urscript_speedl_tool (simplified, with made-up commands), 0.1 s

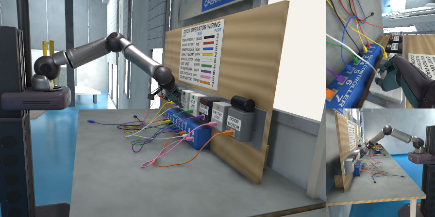R 98 228 1176, 67 70 23, -32 -1 95, 2, tips 17 35 123, 16 59 125, 6 45 62, -10 43 56, -22 42 51. Base. Camera 392, 1 21 98, 100 -6 0

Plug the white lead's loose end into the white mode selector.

speedl(in_tool([0.001, 0.000, -0.006, 0.00, 0.00, 0.00]), a=5)
rq_move(255)
set_thumb([-0.014, -0.160, 0.095])
set_index([-0.030, 0.160, 0.110])
set_middle([0.000, 0.000, 0.000])
set_ring([0.000, 0.000, 0.000])
set_little([0.000, 0.000, 0.000])
set_base([0.000, 0.000, 0.00])
